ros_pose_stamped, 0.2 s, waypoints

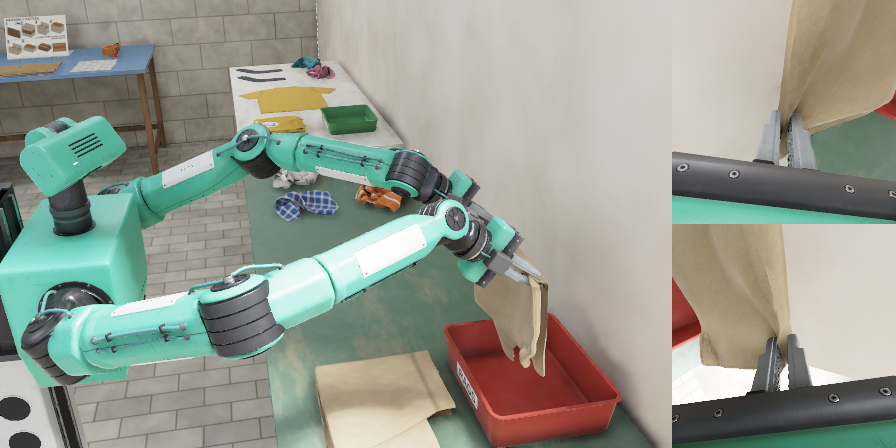R 885 -278 367, 81 2 -58, 58 2 81, 8. L 882 -64 370, 81 3 -58, -58 -1 -81, 8. Base. Camera 429 -1205 968, 11 89 -45, 99 -14 -3
right_pose: {position: {x: 0.8850, y: -0.2782, z: 0.3666}, orientation: {x: 0.619, y: 0.639, z: 0.324, w: 0.321}}
right_gripper: {position: 0.0081}
left_pose: {position: {x: 0.8821, y: -0.0639, z: 0.3702}, orientation: {x: -0.638, y: 0.621, z: -0.316, w: 0.329}}
left_gripper: {position: 0.0081}
base: {forward: 0.0000, left: 0.0000, turn_left: 0.000}

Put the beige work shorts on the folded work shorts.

right_pose: {position: {x: 0.8950, y: -0.2777, z: 0.3475}, orientation: {x: 0.615, y: 0.635, z: 0.332, w: 0.329}}
right_gripper: {position: 0.0079}
left_pose: {position: {x: 0.8925, y: -0.0637, z: 0.3515}, orientation: {x: -0.634, y: 0.617, z: -0.323, w: 0.337}}
left_gripper: {position: 0.0077}
base: {forward: -0.0001, left: -0.0001, turn_left: 0.000}
